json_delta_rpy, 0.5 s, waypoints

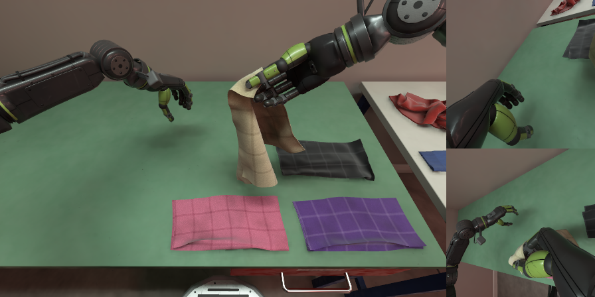R 419 -50 1184, -35 90 -27, 72 8 -69, 0, tips 15 41 125, 21 52 126, 4 49 127, -13 47 122, -28 49 109. L 571 129 983, -7 -12 -99, -78 62 -2, 49, tips 15 -14 124, 21 -78 126, 4 -79 126, -13 -78 122, -29 -78 110. Base. Head 0 52. Camera 99 0 1406, 62 0 -79, 0 -100 0

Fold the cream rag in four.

{"right": {"thumb": {"thumb_x": 1.7, "thumb_y": 21.5, "thumb_z": -8.4}, "index": {"index_x": -1.1, "index_y": -11.6, "index_z": -4.9}, "middle": {"middle_x": 0.9, "middle_y": -7.7, "middle_z": -3.9}, "ring": {"ring_x": 0.0, "ring_y": 0.8, "ring_z": 0.0}, "little": {"little_x": 0.3, "little_y": 0.9, "little_z": 0.0}}, "left": {"position": {"x": -4.8, "y": -9.8, "z": -7.4}, "rotation": {"roll": -1.0, "pitch": 2.0, "yaw": 1.6}, "grip": 0.52, "thumb": {"thumb_x": 0.0, "thumb_y": 1.0, "thumb_z": 0.1}, "index": {"index_x": -0.1, "index_y": -0.8, "index_z": 0.0}, "middle": {"middle_x": -0.1, "middle_y": -0.4, "middle_z": -0.1}, "ring": {"ring_x": 0.1, "ring_y": -1.5, "ring_z": -0.5}, "little": {"little_x": 1.0, "little_y": -4.0, "little_z": -0.4}}, "base": {"forward": 0.1, "left": 0.0, "turn_left": 0.0}, "head": {"pan": -0.1, "tilt": 0.0}}
